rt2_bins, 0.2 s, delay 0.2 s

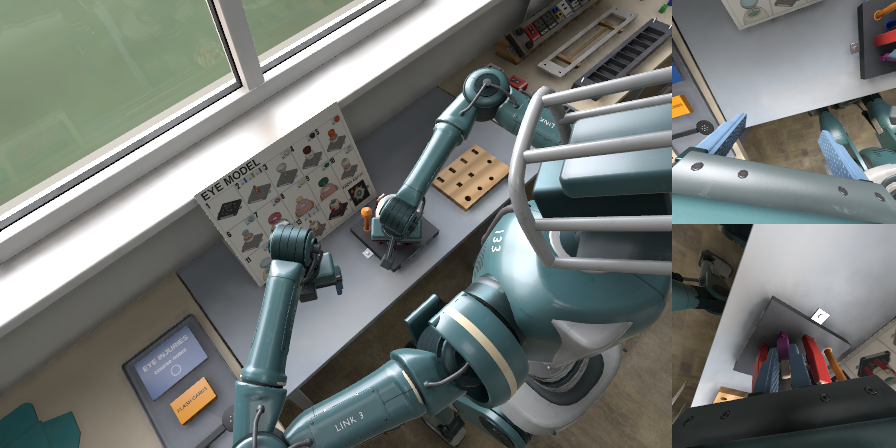R 349 52 74, 19 -18 -96, 70 71 0, 15. L 319 316 213, 0 0 -100, -48 -88 0, 100. Base. Camera 15 417 970, 45 -27 -85, -63 -77 -9

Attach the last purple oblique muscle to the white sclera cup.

0 128 128 124 128 128 128 239 128 128 128 128 128 128 23 128 128 128
